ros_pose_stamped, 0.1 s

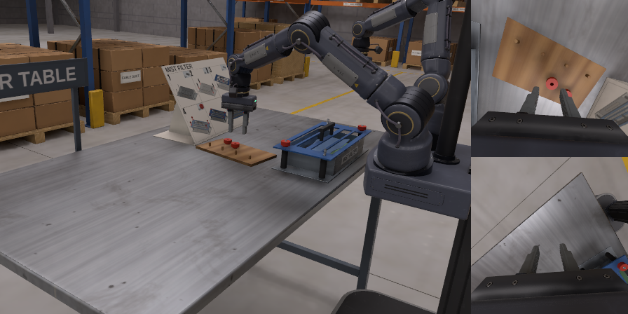R 390 -414 192, 0 0 -100, -82 57 0, 39. L 613 142 77, 0 -1 -100, 98 21 0, 39. Base. Camera -144 1409 491, 49 -81 -33, -85 -53 5
right_pose: {position: {x: 0.3898, y: -0.4138, z: 0.1925}, orientation: {x: 0.463, y: -0.887, z: 0.001, w: 0.002}}
right_gripper: {position: 0.0387}
left_pose: {position: {x: 0.6130, y: 0.1421, z: 0.0775}, orientation: {x: 0.629, y: 0.777, z: -0.002, w: 0.002}}
left_gripper: {position: 0.0392}
base: {forward: 0.0000, left: 0.0000, turn_left: 0.000}

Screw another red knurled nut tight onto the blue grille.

right_pose: {position: {x: 0.3897, y: -0.4140, z: 0.1924}, orientation: {x: 0.463, y: -0.887, z: 0.001, w: 0.002}}
left_pose: {position: {x: 0.6182, y: 0.1431, z: 0.0628}, orientation: {x: 0.625, y: 0.781, z: -0.001, w: 0.003}}
base: {forward: -0.0001, left: 0.0000, turn_left: 0.000}
